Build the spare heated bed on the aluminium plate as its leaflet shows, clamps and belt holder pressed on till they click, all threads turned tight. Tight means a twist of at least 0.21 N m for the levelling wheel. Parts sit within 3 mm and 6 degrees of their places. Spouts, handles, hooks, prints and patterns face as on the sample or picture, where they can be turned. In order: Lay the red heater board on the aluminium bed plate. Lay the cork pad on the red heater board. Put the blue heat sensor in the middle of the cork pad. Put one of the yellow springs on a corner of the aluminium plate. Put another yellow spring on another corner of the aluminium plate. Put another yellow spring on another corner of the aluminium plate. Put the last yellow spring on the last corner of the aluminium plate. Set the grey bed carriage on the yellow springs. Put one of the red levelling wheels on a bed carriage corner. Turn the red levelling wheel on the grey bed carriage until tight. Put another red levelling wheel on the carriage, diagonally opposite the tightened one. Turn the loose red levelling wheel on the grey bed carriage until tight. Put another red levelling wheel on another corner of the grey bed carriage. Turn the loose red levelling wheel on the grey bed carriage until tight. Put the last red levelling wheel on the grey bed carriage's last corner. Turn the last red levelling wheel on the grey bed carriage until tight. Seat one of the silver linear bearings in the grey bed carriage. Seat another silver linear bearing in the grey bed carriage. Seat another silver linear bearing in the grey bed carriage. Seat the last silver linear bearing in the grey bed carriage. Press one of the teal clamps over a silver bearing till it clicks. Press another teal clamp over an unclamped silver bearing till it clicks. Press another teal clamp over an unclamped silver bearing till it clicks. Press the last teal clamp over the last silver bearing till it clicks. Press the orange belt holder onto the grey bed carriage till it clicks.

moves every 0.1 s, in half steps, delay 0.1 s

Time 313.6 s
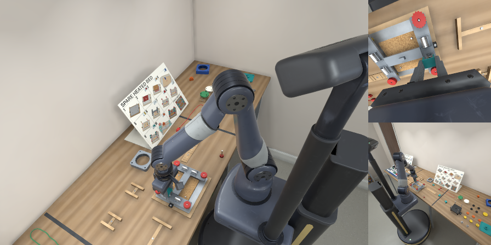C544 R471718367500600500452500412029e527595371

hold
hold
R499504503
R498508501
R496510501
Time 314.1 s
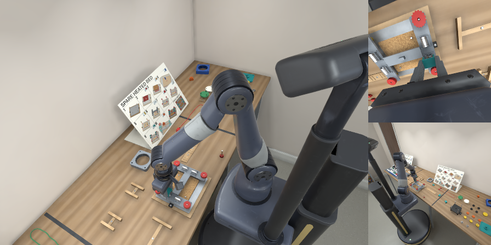C544 R471718367500600500452500412029e526595371

R498508501499500498500
R501508502
R501508502
R501508502
R501508502
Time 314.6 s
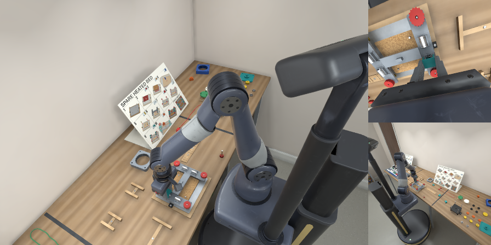C544 R470721367501600500452500412029e523596371

R503506501
R503504501
hold
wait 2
R500506500
R502512499
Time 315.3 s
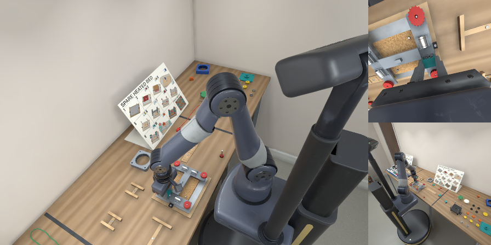C544 R470722367501600500452500412029e522597371

R503522501
R503528501
R503530501
R503528501
R503518501
R503508501
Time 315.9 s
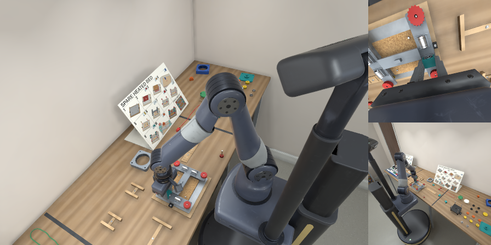C544 R470722367500600500452500412029e521597371

R503500501
R503496501
R502494499
hold
hold
R503494501500502500510
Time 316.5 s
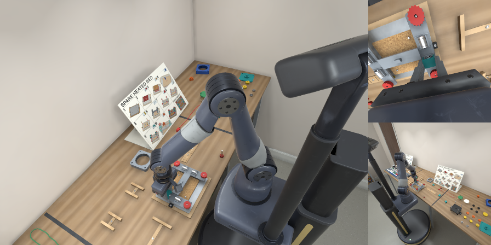C544 R470722367501600500452500412029e522597371

R503494501500502500509
hold
hold
R501492502
R501476502
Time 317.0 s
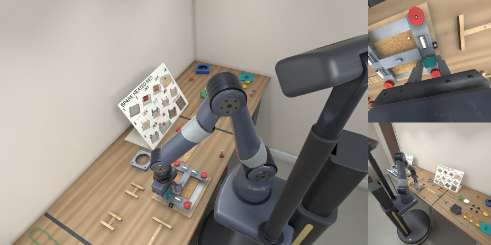C544 R470722367501600500451500413038e522597371

R501466521500498500506
R498464551500496500500
R495470580500494500500
R496482599501494502500
R495494609503494501500
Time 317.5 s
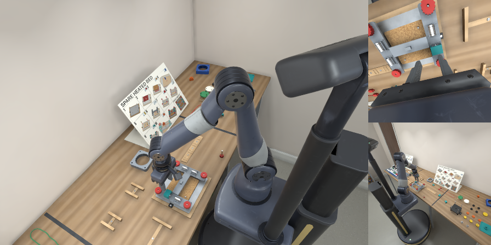C544 R470714377501600500454500411044e528594375

R496498611502492499500
R494500614500492500500
R496500613500492500500
R496500611502494499500
R495502609502494499500
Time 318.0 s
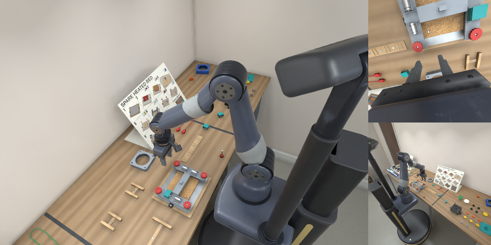C544 R468713407500600499460499408044e526596386

R493506610503492501500
R494510608503492501500
R496520594502494499500
R498534575502496499500
R499542547
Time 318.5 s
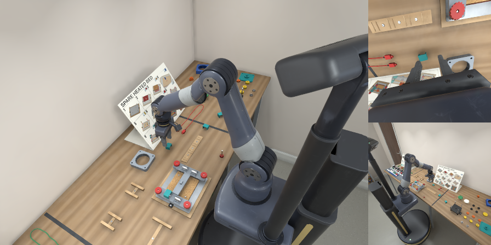C544 R467716435500600499466499406044e520602399

R498540520501498502500
R499528504
R502512499
hold
hold
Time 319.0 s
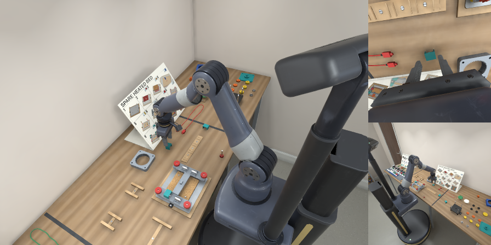C544 R466724441500600500467500406044e515607405

hold
hold
hold
R499500498
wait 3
R502510499500502500500
R501520497500506500500
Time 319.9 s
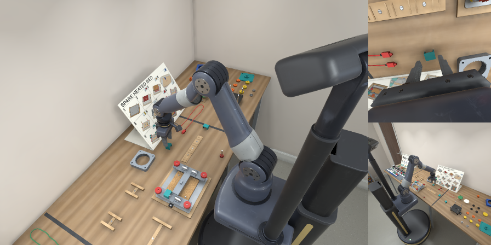C544 R466724441500600500467500406044e515607405

R503530497500506500500
R501534497500504500500
R502528499
R500518500
R502508499
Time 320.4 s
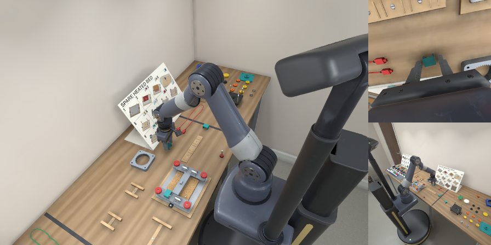C544 R466732441500600500463500407044e511610408

hold
hold
R502498499500500500460
R502498499500500500460
R502500499500500500460
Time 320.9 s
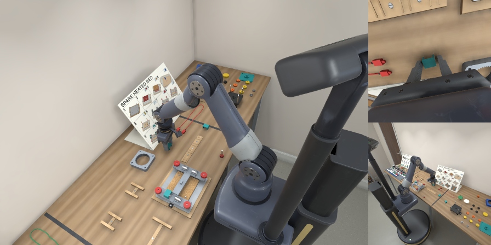C544 R466733440500600500463500407037e511610408

hold
hold
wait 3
R502482499
R502462499
R503432497
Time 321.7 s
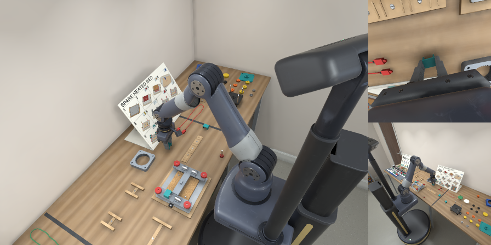C544 R466731440500600500463500407029e512610407

R508414487500502500500
R523418461500504500500
R539440434500506500500
R548464416500508500500
R553484408500508500500
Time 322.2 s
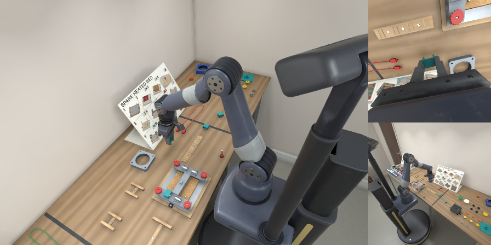C544 R472712430500600500460500408029e524599396

R554498404497508499500
R554504404497508499500
R550512411498508501500
R544518424498508501500
R529524448
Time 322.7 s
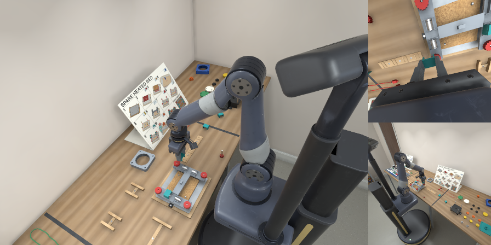C544 R486713405500600500453500412029e537592383

R516526471
R507518489
hold
hold
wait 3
R499500503
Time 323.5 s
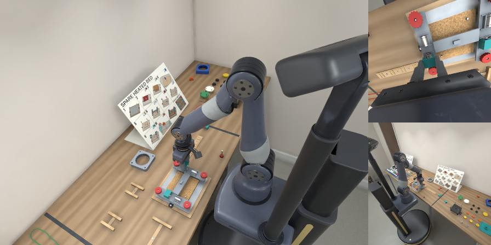C544 R489717399500600499452500412029e538592381

hold
hold
hold
R502504499
R501508497500502500500
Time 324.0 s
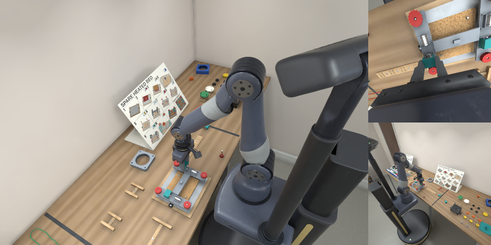C544 R488718399500600500452500412029e537592381

R499510498
R499508498
R500508500499500498500
R500508500
R501508502
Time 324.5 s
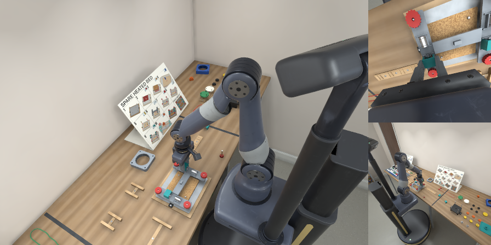C544 R488720399501600499451500413029e535593382

R503508501
R503508501
R500506500
hold
hold
R502508499
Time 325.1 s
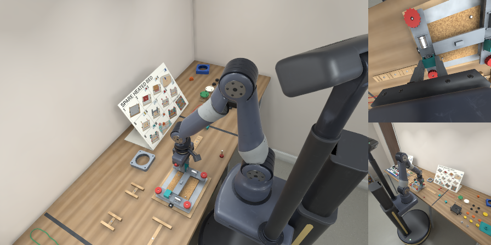C544 R488722399501600499451500413029e533593383

R502514499
R502522499500500500500
R502530499
R503532501
R503528501
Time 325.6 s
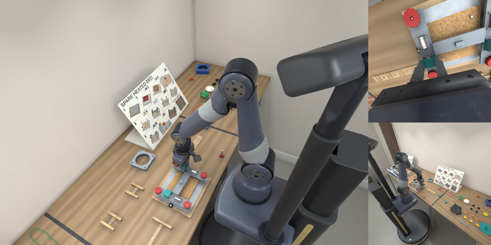C544 R488722399500600500451500413029e532593383

R503520501
R503510501
R503502501
R503496501
hold
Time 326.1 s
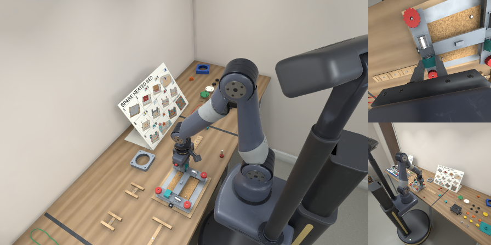C544 R488722399500600500451500413029e533594383

hold
R503496501500500500510
R503496501500500500509
hold
R500498500
R500496500
